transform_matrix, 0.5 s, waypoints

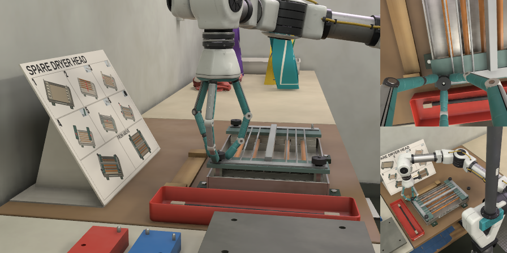R 534 212 66, 0 0 -100, -81 59 0, 24, tips 0 -18 199, 16 9 200, -16 10 200. Camera 368 1149 325, 22 -95 -21, -97 -23 0
matrix: -0.591 -0.807 -0.002 0.534 -0.807 0.591 0.000 0.212 0.002 0.002 -1.000 0.066; gripper: 0.024; thumb: 0.000 -0.018 0.199; index: 0.016 0.009 0.200; middle: -0.016 0.010 0.200

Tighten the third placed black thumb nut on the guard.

matrix: -0.995 0.100 -0.003 0.535 0.100 0.995 0.002 0.212 0.003 0.002 -1.000 0.066; gripper: 0.006; thumb: 0.000 -0.007 0.196; index: 0.000 0.003 0.194; middle: -0.002 -0.001 0.194
